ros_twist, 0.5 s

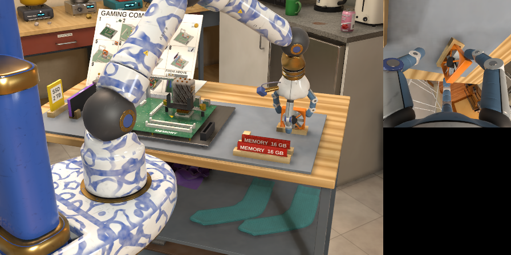R 619 -117 68, 29 12 -95, 88 35 31, 84, tips 0 -56 147, 41 22 148, -41 22 148. Base. Camera -520 -761 638, 67 61 -43, 67 -74 -2

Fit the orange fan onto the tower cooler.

twist: {linear: {x: -0.001, y: -0.001, z: 0.139}, angular: {x: 0.00, y: 0.00, z: 0.00}}
gripper: {position: 0.069}
thumb: {thumb_x: 0.000, thumb_y: 0.000, thumb_z: 0.000}
index: {index_x: 0.000, index_y: 0.000, index_z: 0.000}
middle: {middle_x: 0.000, middle_y: 0.000, middle_z: 0.000}
cmd_vel: {linear: {x: 0.000, y: 0.000}, angular: {z: 0.000}}
